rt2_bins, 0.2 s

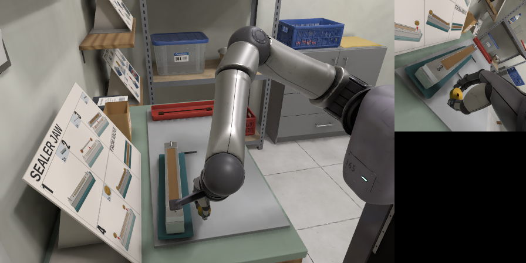R 444 -48 66, 0 0 -100, 6 -100 0, 21, tips 13 22 104, 20 54 105, 5 57 105, -8 36 47. Base. Camera 525 413 544, -13 -85 -51, -99 16 -1

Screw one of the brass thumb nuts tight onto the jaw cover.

0 131 129 149 130 128 191 235 128 128 128 128 128 128 128 128 128 128 128 128 128 128 128
